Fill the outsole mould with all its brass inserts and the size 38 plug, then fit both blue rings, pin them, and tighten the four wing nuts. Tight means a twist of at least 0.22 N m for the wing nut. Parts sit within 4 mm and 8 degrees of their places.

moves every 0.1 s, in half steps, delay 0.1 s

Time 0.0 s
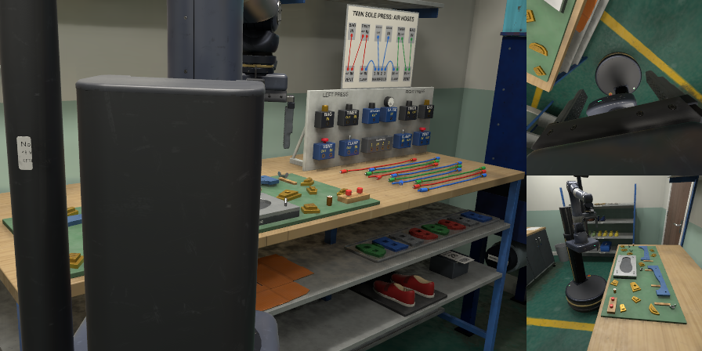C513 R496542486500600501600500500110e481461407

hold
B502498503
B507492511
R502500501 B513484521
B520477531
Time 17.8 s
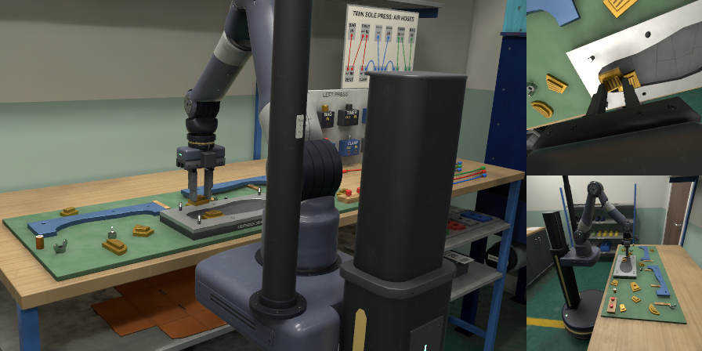C513 R465591564499600500581501559029e496470517

R507518507
R503508499
R501502498
hold
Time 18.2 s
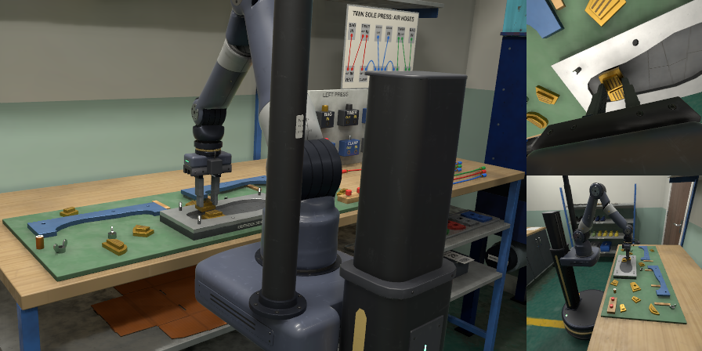C513 R467596567499600500583501556029e496473521

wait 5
R499500497
R499504497
R500506500
R502506501
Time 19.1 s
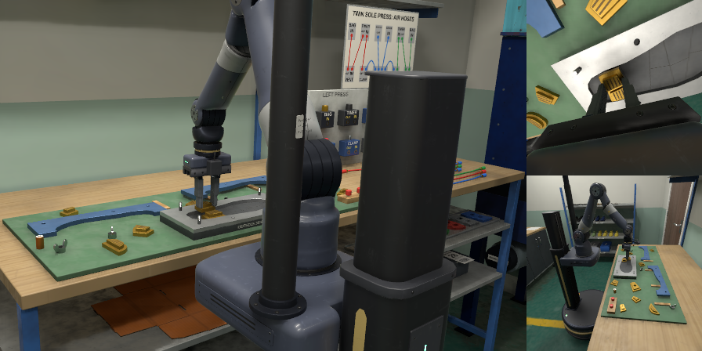C513 R467597567499600500583501556029e495473521

R501508498
R501508498
R500508500
R502508501
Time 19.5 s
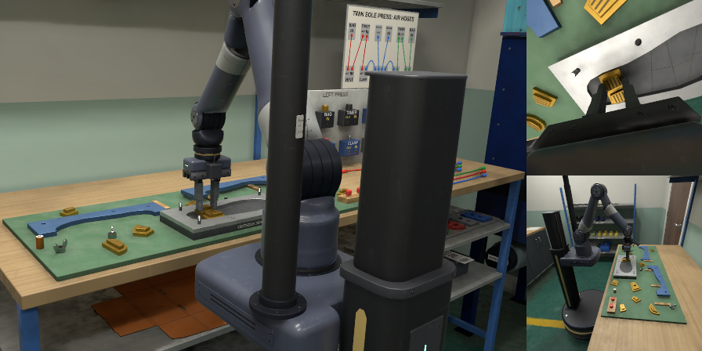C513 R467599567499600500583501556029e494474523

R501506498
R501502498
hold
hold
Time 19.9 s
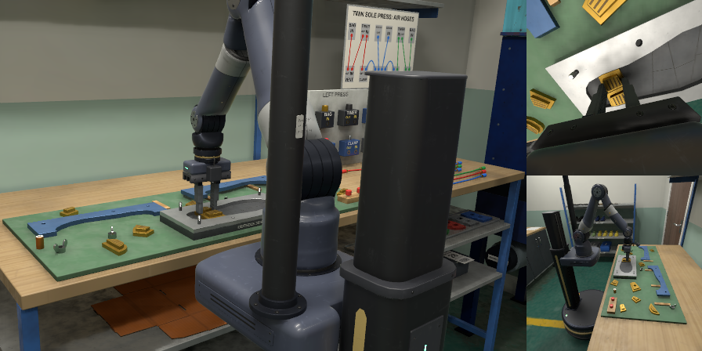C513 R467600567500600500583500556029e494474523

R501500498500500500510
R501500498500500500503
R500492500
R502476501
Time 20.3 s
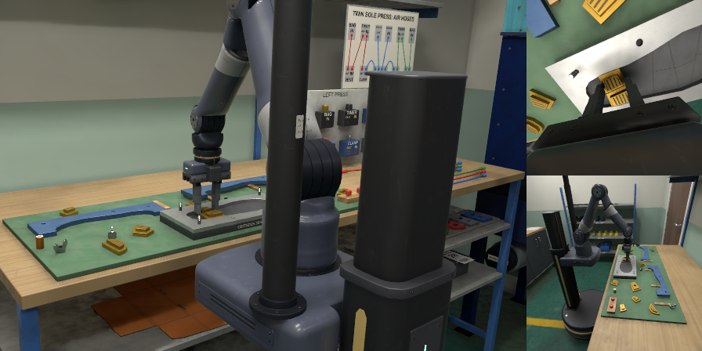C513 R467600567500600500583500556033e494474523

R499464497502494501500
R496460492500486500500
R485470483500468500495
R473486472500444500500
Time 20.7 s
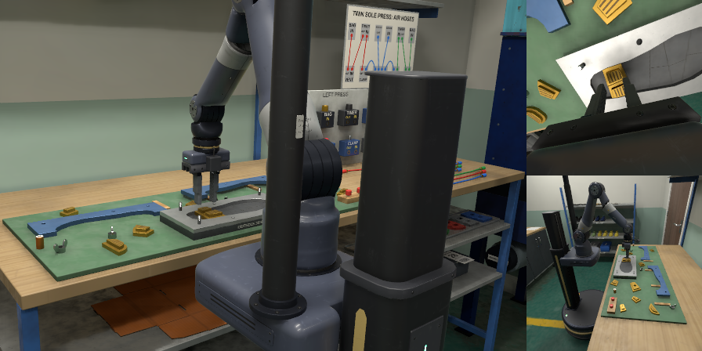C513 R466594566499600500580500560032e496472519

R465498459500424500500
R458500455500410500500
R457498453500404500500
R456498451500400500500
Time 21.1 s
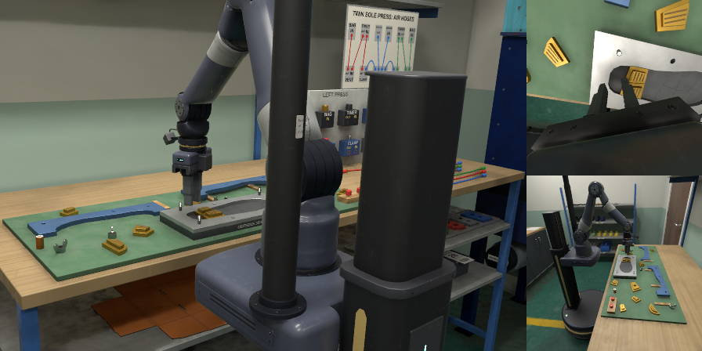C513 R458592557500600501530500595027e494470514

R456500451497402501500
R456500451497404501500
R456500451500402500500
R456498451500402500500
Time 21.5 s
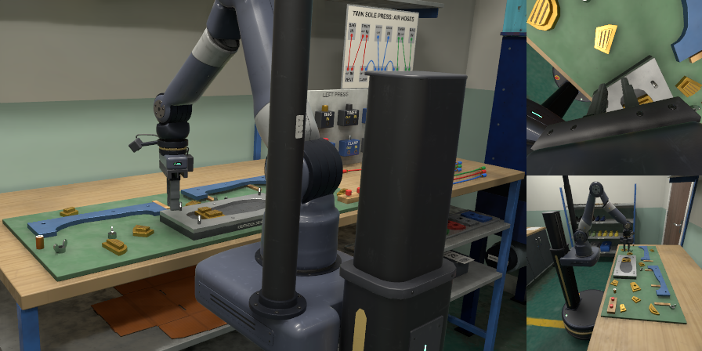C513 R448592546500600500458500591027e489470510

R455498452499402502500
R457500453499402502500
R456500451499402502500
R456498451500404500500
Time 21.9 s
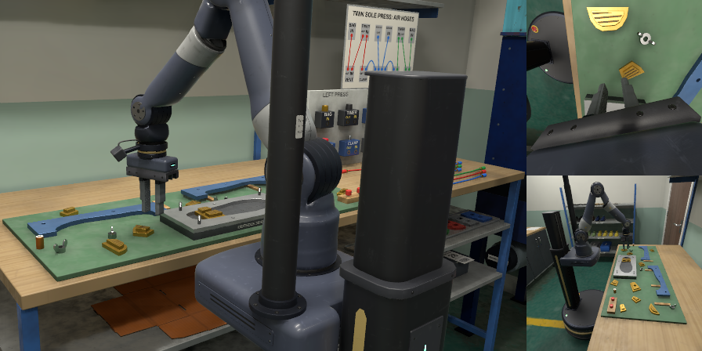C513 R438592536500600500408500538027e485470505

R458498452500404500500
R456500451497402501500
R457502453497404501500
R461504458499414502500
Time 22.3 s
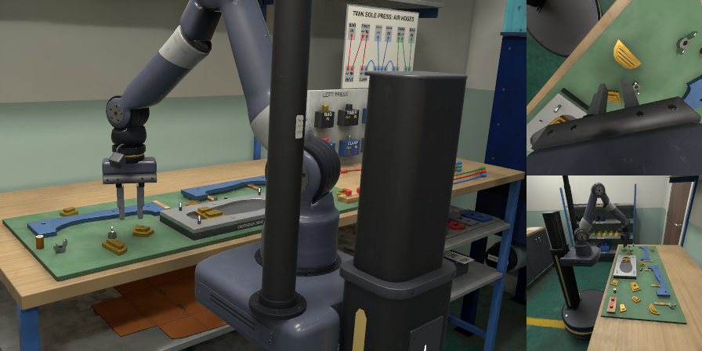C513 R428592525500600500406500467027e480471501

R472508466499432502500
R483510479499456502500
R492510490500478500500
hold
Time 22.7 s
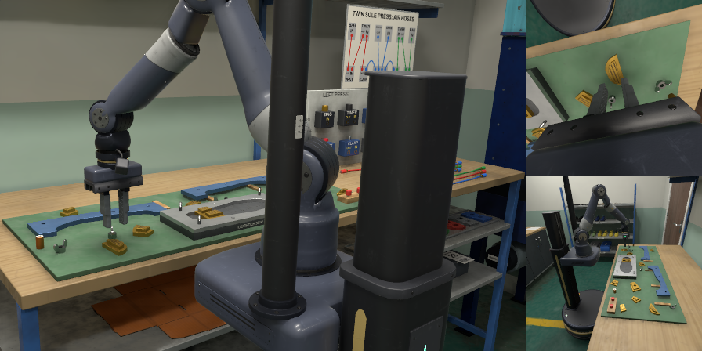C513 R422594519500600500429500430027e476473499

hold
R502498501
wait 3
R503498502
hold
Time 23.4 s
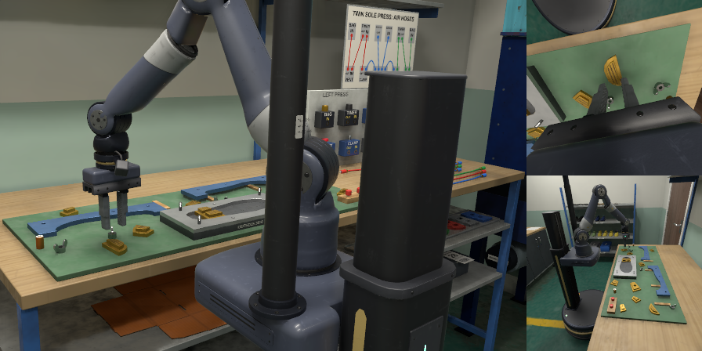C513 R422595518500600500430501429027e475474499

hold
R503500499
hold
R503502499
R503518499
R503536499
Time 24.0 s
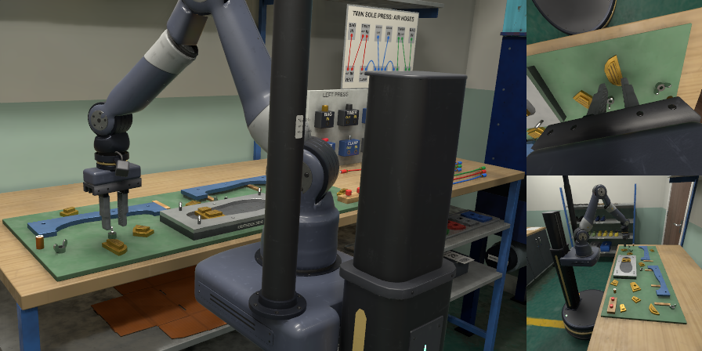C513 R422595519500600500430500429027e475474499

R502542501502502501500
R502538501
R501524498
R500512500
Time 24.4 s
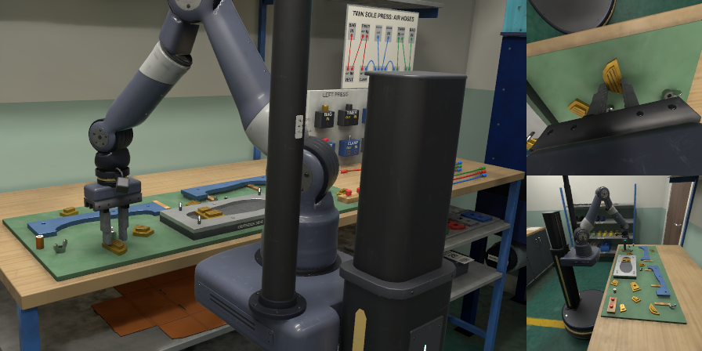C513 R422604519500600501429501430027e470477500

hold
hold
R503498499500500500482
hold
hold
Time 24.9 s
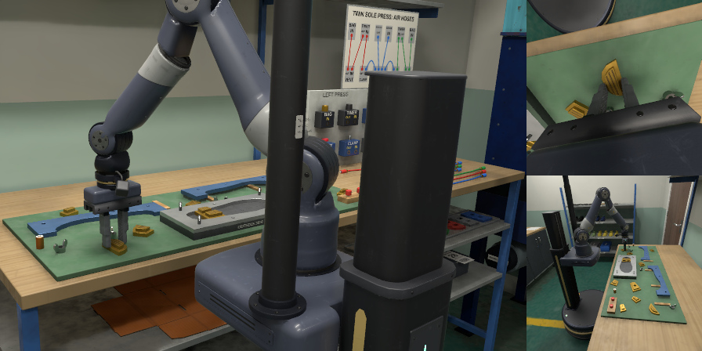C513 R422605518500600501429501429027e469478501

R502500501
hold
hold
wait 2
R502482501
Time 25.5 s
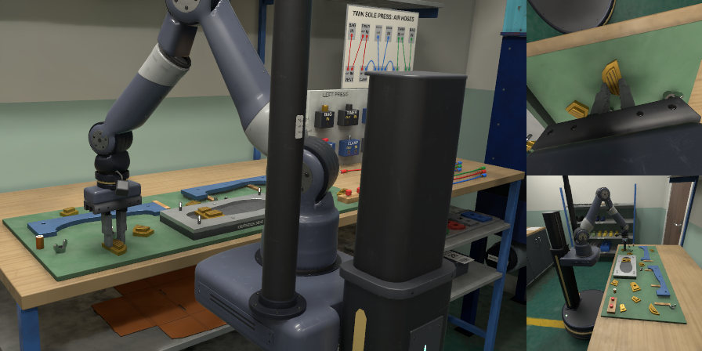C513 R422605518500600501429501429019e469478501

R503462502
R505442503499508502500
R510432507499520502500
R519444518500542500500
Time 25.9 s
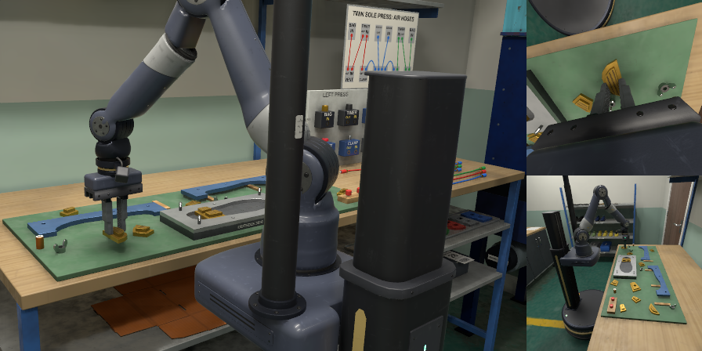C513 R423596519499600501426500433019e473475499

R528464526500564500500
R535482534500582500500
R540492537500592500500
R543498539500596500500
